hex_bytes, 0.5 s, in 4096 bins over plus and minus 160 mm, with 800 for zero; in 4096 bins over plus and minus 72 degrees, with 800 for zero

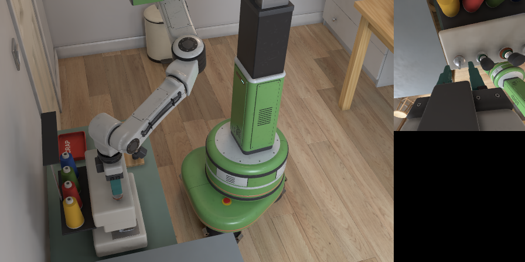R -238 1112 946, 0 100 0, -25 0 97, 42. Base. Camera 2128, 0 69 73, 100 0 0

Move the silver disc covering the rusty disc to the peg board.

8067FA99D8008008008D9800800800
